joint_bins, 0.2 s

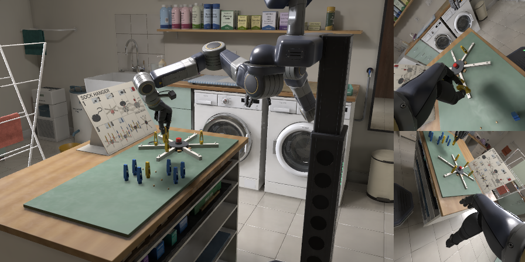R joints 106 43 -50 111 86 -116 -53, 270 -402 172, 0 0 -100, 71 71 0, 96, tips 15 -12 123, 21 106 124, 4 106 125, -13 107 122, -28 104 102. L joints -31 100 108 80 -78 -101 -137, 499 148 158, 0 1 -100, -1 100 1, 2, tips 15 -33 124, 16 -57 125, 6 -44 66, -10 -41 58, -21 -40 53. Torso joints 613. Base. Camera -249 1390 603, 42 -86 -30, -90 -43 -1

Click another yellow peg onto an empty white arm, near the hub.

128 128 128 128 128 128 128 255 128 128 128 128 128 128 128 128 128 128 128 128 128 128 128 105 131 131 123 135 142 153 1 128 128 128 128 128 128 128 128 128 128 128 128 128 128 128 128 128 128 128
